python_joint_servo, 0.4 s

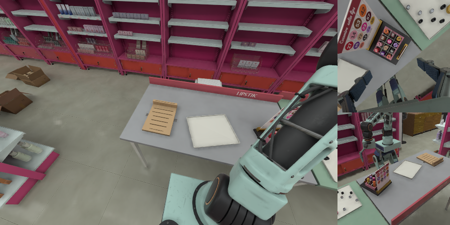R joints 23 34 -41 85 23 69 -38, 365 -420 225, 0 -1 -100, -49 -87 1, 138. Torso joints 361. Base. Camera -5 151 672, 62 14 -77, 22 -98 0
arm.servo_j([0.407, 0.595, -0.719, 1.491, 0.399, 1.203, -0.671])
arm.gripper.move(0.138)
torso.move(0.361)
base.move(0.000, 0.000, 0.000)

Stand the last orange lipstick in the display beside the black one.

finish()
